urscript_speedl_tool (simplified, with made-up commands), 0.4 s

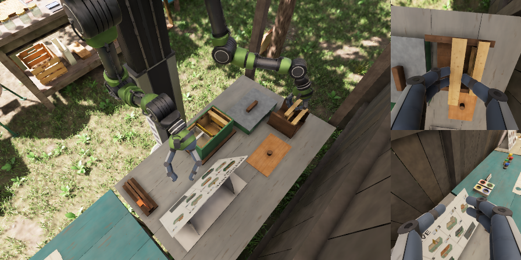R -85 684 260, -3 57 -82, -100 0 3, 37, tips 0 -28 145, 12 27 147, -12 27 147. L 459 939 725, -4 100 4, 71 5 -70, 16, tips 0 17 144, 12 -17 146, -12 -17 146. Base. Camera 1090, -5 84 54, 100 6 0

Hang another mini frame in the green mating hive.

right: speedl(in_tool([0.000, 0.000, 0.000, 0.00, 0.00, 0.00]), a=5)
right: rq_move(179)
right: set_thumb([0.000, 0.000, 0.000])
right: set_index([0.000, 0.000, 0.000])
right: set_middle([0.000, 0.000, 0.000])
left: speedl(in_tool([-0.020, -0.021, -0.180, -0.03, 0.01, 0.04]), a=5)
left: rq_move(251)
left: set_thumb([0.000, 0.000, 0.000])
left: set_index([0.000, 0.000, 0.000])
left: set_middle([0.000, 0.000, 0.000])
set_base([0.000, 0.000, 0.000])
